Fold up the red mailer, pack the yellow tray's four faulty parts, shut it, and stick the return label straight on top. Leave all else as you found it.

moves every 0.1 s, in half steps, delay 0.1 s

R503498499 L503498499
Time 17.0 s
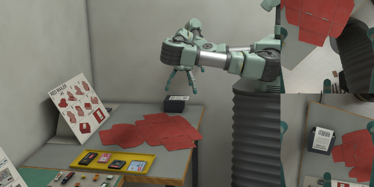C516 R572617784500600500452500412142t500418647i571541647m429541647e584585720 L548619683500600500548500587142t500582647i571459647m429459647e532563615

R503494499 L503494499
R503482499e502488507 L503482499e499486502
R503466499e502472507 L502464501e499470502
R503448499e502454507 L502448501e501452503
R504442500e502448507 L504442500e501450503
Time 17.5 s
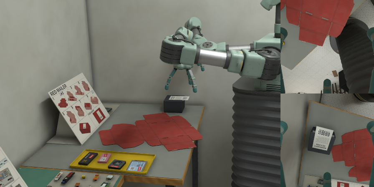C516 R572613784500600500452500412142t500418647i571541647m429541647e584580720 L548614683500600500548500588142t500582647i571459647m429459647e532558615

R504440500e502448507 L504442500e501450503
R503444499e502452507 L503446499e500452504
R502450501e502456507 L503452499e499454504
R502450501e502456507 L502450501e499452504
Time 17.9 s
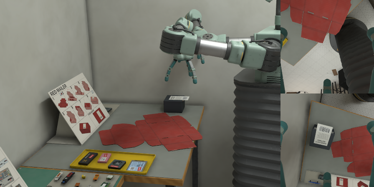C516 R572603784500600500452500412142t500418647i571541647m429541647e584570720 L548604683500600500548500588142t500582647i571459647m429459647e532548615

R504448500e502452507 L502446501e499450504
R504444500e500450504 L503442499e499448502
R503444499e500450504 L504444500e499450502
R503452499e502458507 L504454500e499454502
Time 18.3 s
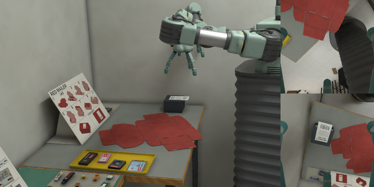C516 R572593784500600500452500412142t500418647i571541647m429541647e584560720 L548594683500600500548500588142t500582647i571459647m429459647e532538615

R503468499e502474507 L503468499e499466504
R503484499 L503484499
hold
hold
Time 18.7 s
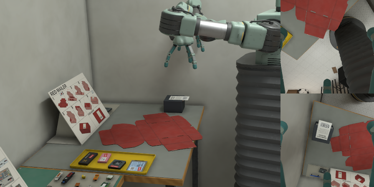C516 R572588784500600500452500412142t500418647i571541647m429541647e584556720 L548589683500600500548500587142t500582647i571459647m429459647e532534615

hold
hold
hold
R504496500 B499500502
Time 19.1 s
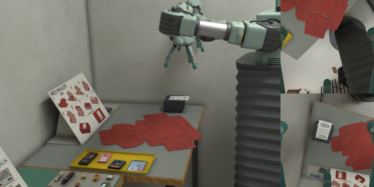C516 R572588784500600500452500412142t500418647i571541647m429541647e584556720 L548589683500600500548500588142t500582647i571459647m429459647e532534615

B494503511
B485506528
B476509545
B469511557
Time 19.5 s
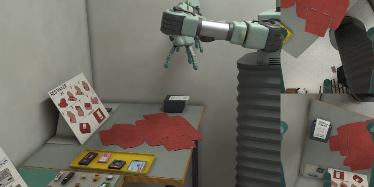C516 R567589778501600499457499410142t500418647i571541647m429541647e583556710 L548590676500600499543501590142t500582647i571459647m429459647e539534601

B466513562
B467513561
B471511553
B479508539
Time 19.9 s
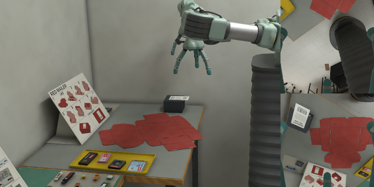C516 R558587745500600501474500404142t500418647i571541647m429541647e584556685 L558589641500600501527499596142t500582647i571459647m429459647e560534570

B489504521
hold
hold
hold
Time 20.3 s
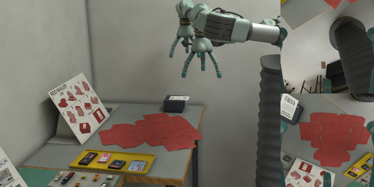C516 R555588738500600500479500402142t500418647i571541647m429541647e585556681 L561589635500600500521500598142t500582647i571459647m429459647e565534565

hold
hold
hold
hold
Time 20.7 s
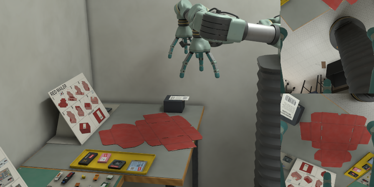C516 R555588738500600500479500402142t500418647i571541647m429541647e585556680 L561589634500600500521500598142t500582647i571459647m429459647e565534564

hold
hold
hold
hold
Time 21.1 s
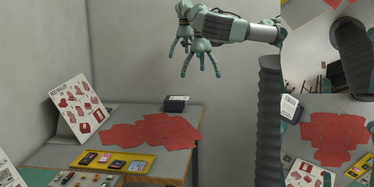C516 R555588738500600500479500402142t500418647i571541647m429541647e585556680 L560589635500600500521500598142t500582647i571459647m429459647e565534565

R521508517509496488500t500505500i496498500m504498500 L511504489502496488500t500495500i495503500m505503500
R540520535518490475500t500512500i490494500m510494500 L519512479505490476500t500488500i489506500m511506500
R556532554526486461500t500511500i490494500m510494500 L522522470507486464500t500488500i490506500m510506500
R561532564531482454500t500509499i491495499m509495499 L525524469510484457500t500491500i491505500m509505500
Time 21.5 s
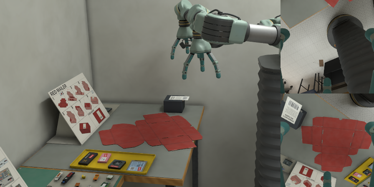C516 R560591742510599507483509402131t500427647i564537647m436537647e585561682 L563591632509600502517496598130t500573647i563463647m437464647e565538561

R565528570533480448500t500506500i491495500m509495500 L526522467514482454500t500494500i491506500m509506500
R567520571534478447500t500505500i490494500m510494500 L528518468514480452500t500495500i490506500m510506500
R568508569532478444500t500506500i490494500m510494500 L528516468515480455500t500495500i490505500m509505500
R565500566532478444500t500507500i490494500m510494500 L527512470515480455500t500493500i490505500m510505500
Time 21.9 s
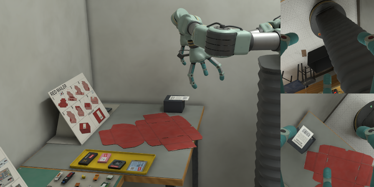C516 R572596756539587530502531405108t500435647i552530647m448530647e587573685 L568595627537592513503485599107t500565647i552470647m448470647e568549551

R557490563531478443500t500508500i490494500m510494500 L524508471517480457500t500492500i490506500m510505500
R552484561531480443500t500508500i496498500m504498500 L519504473518480460500t500492500i496502500m504502500
R542476557531480441500t500508500i496498500m504498500 L516502474517480462500t500492500i496503500m504502500
R535470552529480441500t500508500 L513502477519478462500t500492500m502502500
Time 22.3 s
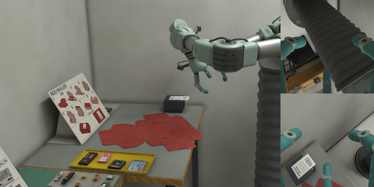C516 R582593768561561551529544415087t500445647i543525647m457525647e590585688 L572597621558577529485476596087t500555647i543475647m457475647e572558542

R527462547529480441500t500501500i494497499m506497499 L512500479518478464500t500500499i495503499m505503499
R521456540529480441500t500513498i478488495m522487495 L508500479519478467500t500487498i479512495m521513495
R512452535529480441500t500503500i497498500m503498500 L507498481518478470500t500497500i497502500m503502500
R506450530529482441500t500502500i506503501m495503501 L504498484517478472500i505497501m495497501
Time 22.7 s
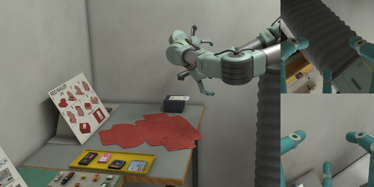C516 R587585777569523568556542429062t500455646i531518645m469518645e595596691 L574597618568558546466470589063t500546646i531482645m468482645e578566534

R495446524529484441500 L501496486516476474500t500503501
R487444516529484441500 L500498489516476474500t500501500
R477444508529484441500i502501500 L497498492516476476500
R471446502531484441500e542554529 L496500494515476478500
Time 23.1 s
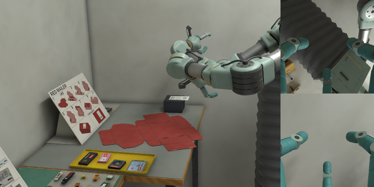C516 R585574781563484576577529443077t500453646i540523647m460523647e602606695 L573596615568540561447468579077t500547647i540477647m460477647e584572528

R464446494532484439500 L493500495514474480500
R459448489532484439500m499500500 L492502499514474482500
R453450477533486442500 L492500503512474481500
R445454470533486442500 L491502507512474481500
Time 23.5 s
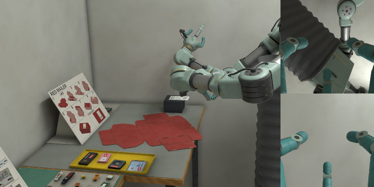C516 R577564779542448574589507455078t500453646i541523647m460523647e610616699 L571596615561525575432469566078t500547647i541477647m459476647e589576524

R438458461535486443500 L489504511509474482500
R436464454536486441500 L486506514508472484500
R433472446536488441500 L486506518507472483500
R431480441535488443500 L485506522507472483500
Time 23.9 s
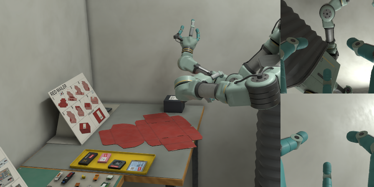C516 R564556771511422562590482461078t500453646i541523647m459523647e619623704 L568597617549514586418474551078t500547647i541477647m459476647e593580521

R430486432537488444500 L485506528505472481500
R430494426539488444500 L484506530505472481500
R430504421539490444500 L484508535504470478500
R431510418539490444500 L483510538504470478500
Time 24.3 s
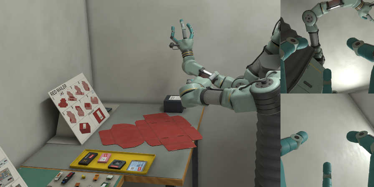C516 R549553757477412542583460461078t500453646i541523647m459523647e627627709 L564599622535506594408484535078t500547647i541477647m459476647e596584520

R435520413540490442500 L481510542502470477500
R440528410540492442500 L482510547503470475500
R445538410539492444500 L483510549502468473500
R449546411539494444500 L484510552503468471500
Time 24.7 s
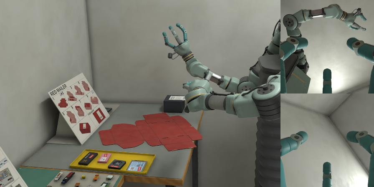C516 R536558740444419518567443452078t500453646i541523647m459523647e634630715 L560601630516500599401498516078t500547647i541477647m459476647e598589521

R455556412540494442500 L484510552502466467500
R460564416541496443500 L485510554501466464500
R466572420540498442500 L486514553500466461500
R473578427540500442500 L489514551500468461500
